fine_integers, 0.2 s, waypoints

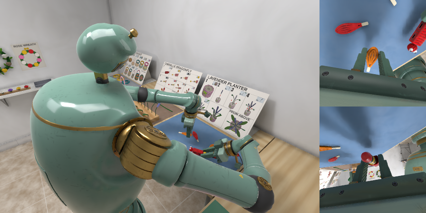R 462 -152 52, -33 73 -60, -91 -42 -2, 26. L 494 -13 74, 0 0 -100, -84 -54 0, 28. Base. Camera -70 -494 688, 52 68 -51, 79 -61 -2
46183,-15201,5245,-20602,13083,10145,2615,49371,-1289,7413,-27591,14997,30,2781,0,0,0

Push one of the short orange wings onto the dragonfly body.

44992,-11400,6211,-19768,13883,9779,2515,50131,-1416,8198,-29373,10998,4,90,3,-24,0
